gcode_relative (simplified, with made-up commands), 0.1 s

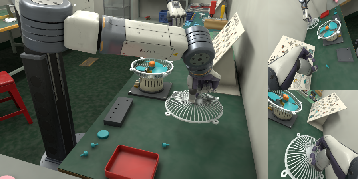R 621 -217 111, 1 -1 -100, 26 97 -1, 1, tips 18 34 107, 19 56 108, 6 43 67, -10 41 60, -21 40 54. L 460 258 192, 1 0 -100, -50 87 0, 5, tips 15 -32 125, 15 -62 125, 6 -43 74, -10 -40 66, -21 -39 60. Base. Camera 628 -820 459, -28 83 -48, 95 32 0

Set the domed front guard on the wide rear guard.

T1 G91 G1 X-13.0 Y14.2 Z12.6 A0.0 B0.0 C0.0 S0.0
